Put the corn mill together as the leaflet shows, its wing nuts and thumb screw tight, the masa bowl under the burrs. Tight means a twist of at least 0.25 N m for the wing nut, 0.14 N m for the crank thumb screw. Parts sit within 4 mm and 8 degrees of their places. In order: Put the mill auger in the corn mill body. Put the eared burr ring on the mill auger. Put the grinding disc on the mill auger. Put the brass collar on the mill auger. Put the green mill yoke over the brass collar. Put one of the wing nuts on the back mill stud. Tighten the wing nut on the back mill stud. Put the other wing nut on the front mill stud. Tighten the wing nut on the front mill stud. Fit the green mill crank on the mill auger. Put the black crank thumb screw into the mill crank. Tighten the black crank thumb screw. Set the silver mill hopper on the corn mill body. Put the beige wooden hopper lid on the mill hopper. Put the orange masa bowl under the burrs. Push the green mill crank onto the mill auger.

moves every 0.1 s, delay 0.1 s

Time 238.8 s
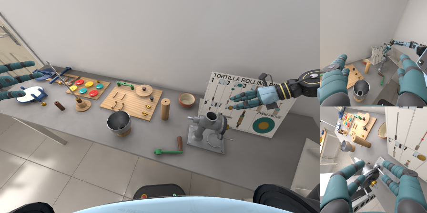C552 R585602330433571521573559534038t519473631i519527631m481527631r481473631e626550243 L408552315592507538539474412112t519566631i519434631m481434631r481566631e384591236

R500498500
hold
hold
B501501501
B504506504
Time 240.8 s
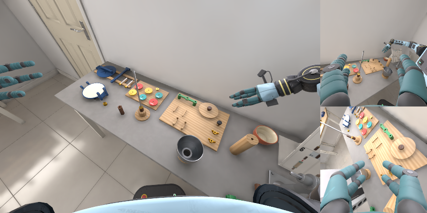C552 R585601331435573521575557535038t519473631i519527631m481527631r481473631e626550244 L408552315592507538539474411112t519566631i519434631m481434631r481566631e384591236

B526539524
B521531519
B516523514
B510515509
hold
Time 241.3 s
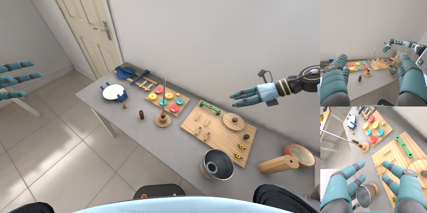C552 R585601331435573521575556535038t519473631i519527631m481527631r481473631e627550243 L408553315592507538539474411112t519566631i519434631m481434631r481566631e385591235

hold
hold
hold
hold
hold
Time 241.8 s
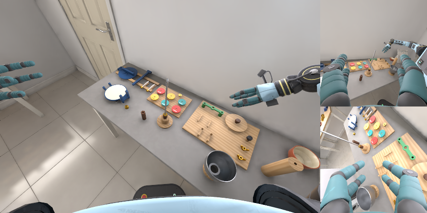C552 R585601332435573521575557535038t519473631i519527631m481527631r481473631e625551245 L408552315592507538539474411112t519566631i519434631m481434631r481566631e383591236

hold
hold
hold
hold
hold
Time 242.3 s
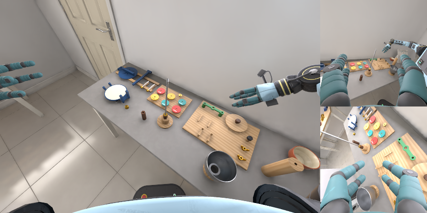C552 R585601332435573521575557535038t519473631i519527631m481527631r481473631e626551244 L408552315592507538539474411112t519566631i519434631m481434631r481566631e384591236

hold
R500512509501496493500t500502500i500496500m500497500r500503500
R500526520502492486500t500505499i500491498m500492498r500508499
R499541532503486476500t500502500i500497500m500497500r500502500
R498550540504481469500t500499500i500502500m500502500r500499500
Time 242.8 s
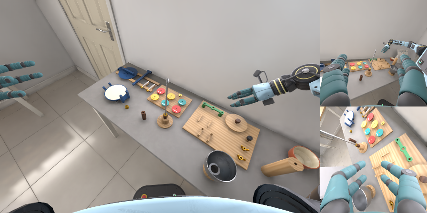C552 R585606335440578519577550539030t519476630i519522630m481523630r481477630e625552248 L408552315592507538539474411112t519566631i519434631m481434631r481566631e384591237

R498553543503477464500m500504501r500497501
R497554543502475462500
R497554543500474463500
R497552542498475465500
R498547537497479471500
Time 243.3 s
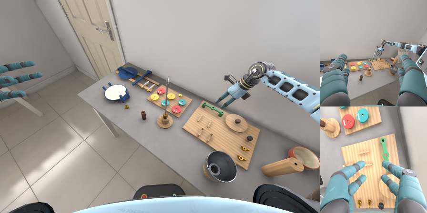C552 R586628351476597506575515564035t519474631i519526631m481526631r481474631e616562271 L408552315592507538539474412112t519566631i519434631m481434631r481566631e384591236

R499538530498484477500
R500525519499490486500
hold
hold
hold
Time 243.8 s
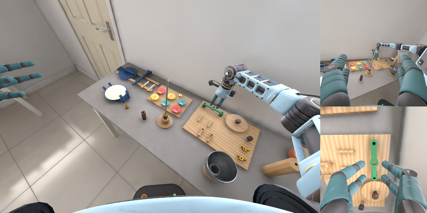C552 R586640361499600500564501577035t519474631i519526631m481526631r481474631e601568287 L408552315592507538539474412112t519566631i519434631m481434631r481566631e384591235

hold
R500500500500500499500
hold
R500499499
hold
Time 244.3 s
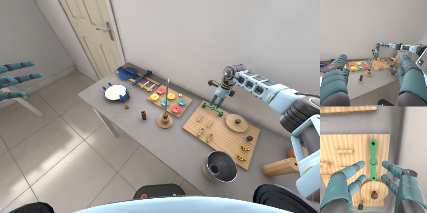C552 R586640361500600500564500577035t519474631i519526631m481526631r481474631e600568287 L408552315592507538539474411112t519566631i519434631m481434631r481566631e384591236

R500505498
R500516498
R500525498
R501528499
R501526499
R501522499
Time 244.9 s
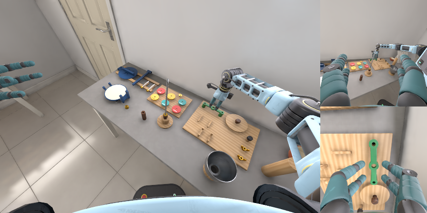C552 R586646361500600499564500577035t519474631i519526631m481526631r481474631e598570288 L408552315592507538539474412112t519566631i519434631m481434631r481566631e384591236

R500516498
R500509498
hold
R501501499
hold
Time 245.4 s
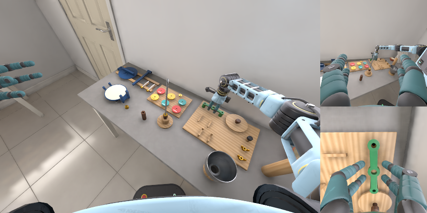C552 R586652361500600500564500577035t519474631i519526631m481526631r481474631e596573289 L408552315592507538539474411112t519566631i519434631m481434631r481566631e384591236

hold
Rt500504500i500496500m500495500r500505500
hold
Rt500504500i500496500m500495500r500505500
Rt500504500i500496500m500495500r500505500
Rt500504500i500496500m500495500r500505500
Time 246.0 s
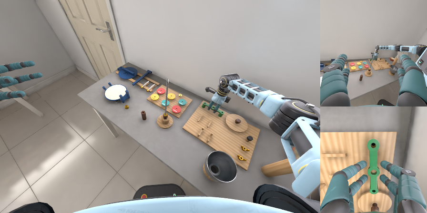C552 R586653361500600500564500577028t519478631i519522631m481522631r481479631e596573289 L408552315592507538539474411112t519566631i519434631m481434631r481566631e384591236

Rt500504500i500496500m500495500r500505500
Rt500504500i500496500m500495500r500505500
Rt500504500i500496500m500495500r500505500
Rt500504500i500496500m500495500r500505500
Rt500504501i500496501m500500499r500501500
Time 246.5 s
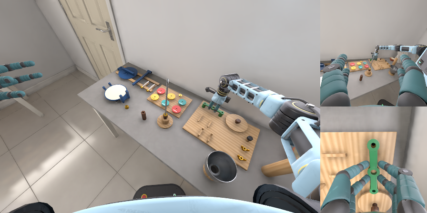C552 R586653361500600500564500577016t519484631i519517631m481515631r481485631e596573289 L408552315592507538539474411112t519566631i519434631m481434631r481566631e384591236

Rt500499500i500496500m500500499r500500499
Rt500503498i500495498m500492497r500508497
Rt500509496i500486494m500483494r500517493
Rt500515493i500479489m500476489r500525488
R500497499t500515493i500478488m500476488r500526487
R500488499i500479489
R500476498501500501500t499513494
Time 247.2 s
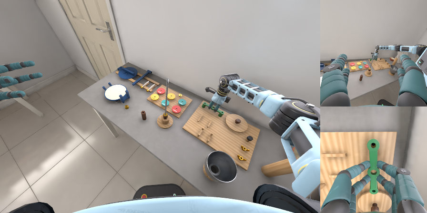C552 R586653361500600500564500577010t519487630i519513630m481513631r481487631e596573289 L408552315592507538539474411112t519566631i519434631m481434631r481566631e384591236

R502464494501501503500
R504455488502504505500
R508448476502509512500
R511442465503515519500e549475455
R515438456504520527500e553473442
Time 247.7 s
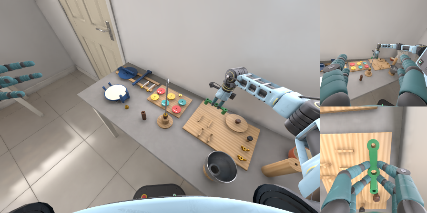C552 R587640358496600502567501575010t518487630i519513630m481513631r481487631e604568283 L408552315592507538539474411112t519566631i519434631m481434631r481566631e384591235

R517435452503523533500
R517434450501524537500
R516434450499524538500
R515436452497522536500
R514440455496518533500
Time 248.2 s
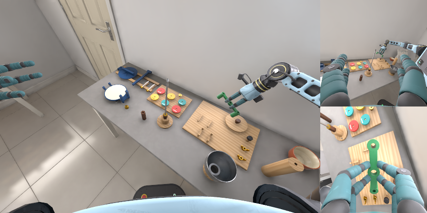C552 R591616341458590513580529553010t518487630i519513630m481513631r481487631e622557258 L408552315592507538539474411112t519566631i519434631m481434631r481566631e384591236

R512448462496514526500
R510459470497509520500
R506473481498506513500
R503485490
R501493495499501503500
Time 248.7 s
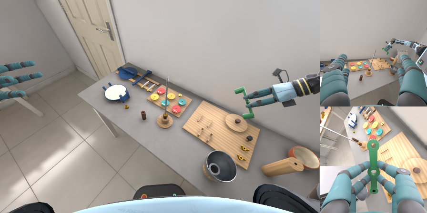C552 R595597327434572521574557537010t518487630i519513630m481513631r481487631e626548240 L408552315592507538539474411112t519566631i519434631m481434631r481566631e384591236

hold
hold
hold
hold
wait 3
Rt501513495i499478489m499476489r499524488 B499498499
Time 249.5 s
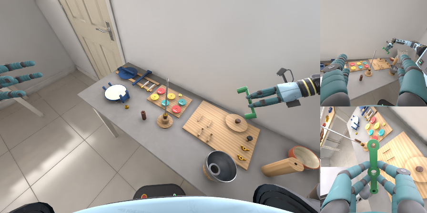C552 R595595326432571521573559536010t518487630i519513630m481513631r481487631e626547238 L408552315592507538539474411112t519566631i519434631m481434631r481566631e384591236

B495492495
B490482488
B484472482
B478463476
B473456472
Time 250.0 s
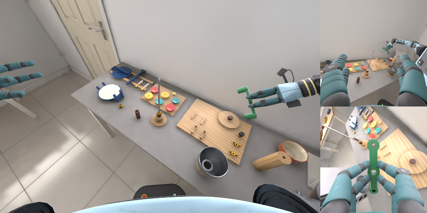C552 R596595325433571521573559536010t519487630i519513630m481513631r481487631e625547239 L408553315592507538539474411112t519566631i519434631m481434631r481566631e383591235

B470450467
B467445464
B464441461
B462439460
B462439460
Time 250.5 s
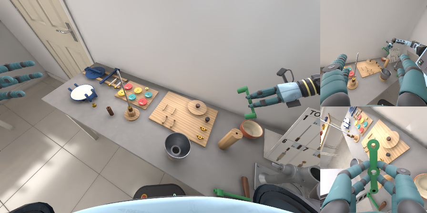C552 R596595326433571521573559536010t519487630i519513630m481513631r481487631e623547241 L408552315592507538539474411112t519566631i519434631m481434631r481566631e381591235

B464441461
B466444463
B468448466
B472454470
B476461474
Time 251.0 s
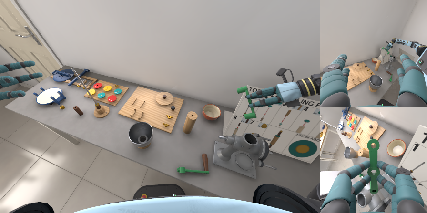C552 R595595326432570521572559536010t519487630i519513630m481513631r481487631e622547241 L408552315592507538539474411112t519566631i519434631m481434631r481566631e380591236

B482469480
B487478486
B493488492
hold
hold
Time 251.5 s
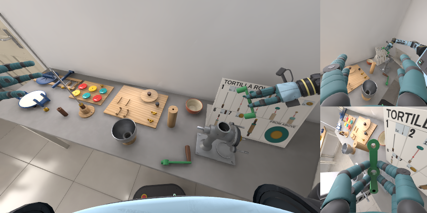C552 R595595326432570521572559536010t519487630i519513630m481513631r481487631e624547239 L407552315592507538539474411112t519566631i519434631m481434631r481566631e382591237

hold
hold
hold
hold
hold
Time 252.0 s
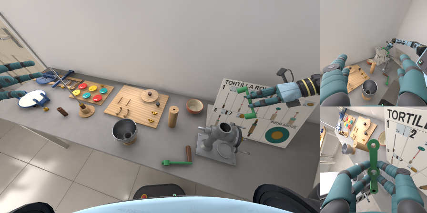C552 R595595326432571521573559536010t519487630i519513630m481513631r481487631e626547238 L408552315592507538539474411112t519566631i519434631m481434631r481566631e384591236

R499498499
hold
hold
hold
R505506487498503508500
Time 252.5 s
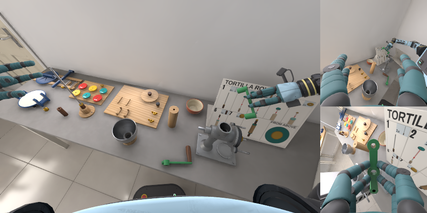C552 R595595326432571521573559536010t519487630i519513630m481513631r481487631e626547238 L408552315592507538539474411112t519566631i519434631m481434631r481566631e384591236

R510514475495507517500
R516523461492511527500
R520529452489512534500
R522535447487512538500
R523539446486511539500
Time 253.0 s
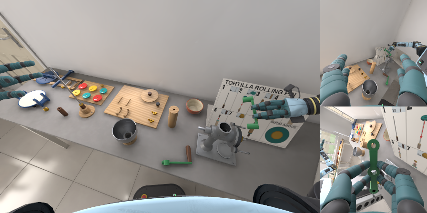C552 R599602314417551524555580523010t519487630i519513630m481513631r481487631e626545233 L408552315592507538539474411112t519566631i519434631m481434631r481566631e384591236

R519543447487510539500
R514545450487508537500
R506543457489505532500
R501536465492503525500i499478488m499476487
R497524478495501516500
